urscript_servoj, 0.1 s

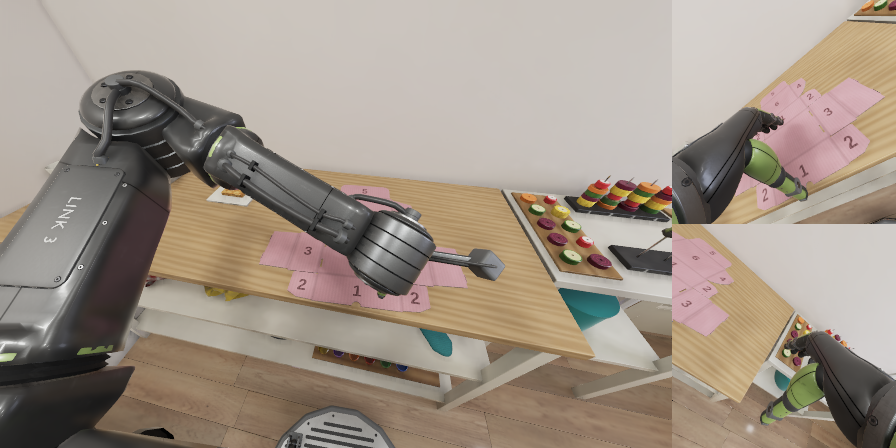R joints 43 118 -25 113 112 -64 10, 345 -458 262, 0 1 -100, 100 1 0, 96, tips 15 -12 123, 21 106 124, 4 106 125, -13 107 122, -28 104 102. L joints 113 9 -97 124 66 -91 114, 375 -45 150, 13 -1 -99, -99 5 -13, 96, tips 15 12 123, 21 -106 124, 4 -106 125, -13 -107 122, -28 -104 102. Torso joints 381. Base. Head 8 43. Camera 103 9 495, 72 10 -68, 14 -99 0
servoj([0.7521, 2.0670, -0.4386, 1.9751, 1.9528, -1.1157, 0.1734]) # right
rq_move(0) # right
set_thumb([0.015, -0.012, 0.123]) # right
set_index([0.021, 0.106, 0.124]) # right
set_middle([0.004, 0.106, 0.125]) # right
set_ring([-0.013, 0.107, 0.122]) # right
set_little([-0.028, 0.104, 0.102]) # right
servoj([1.9793, 0.1644, -1.6993, 2.1729, 1.1482, -1.5879, 1.9858]) # left
rq_move(0) # left
set_thumb([0.015, 0.012, 0.123]) # left
set_index([0.021, -0.106, 0.124]) # left
set_middle([0.004, -0.106, 0.125]) # left
set_ring([-0.013, -0.107, 0.122]) # left
set_little([-0.028, -0.104, 0.102]) # left
set_torso([0.381])
set_base([0.000, 0.000, 0.0000])
set_head([0.1382, 0.7505])

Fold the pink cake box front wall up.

servoj([0.7911, 2.0030, -0.4751, 1.9513, 1.9418, -1.1309, 0.1514]) # right
servoj([1.9786, 0.1635, -1.7000, 2.1722, 1.1475, -1.5877, 1.9860]) # left
set_base([0.000, 0.000, 0.0001])
set_head([0.1367, 0.7503])
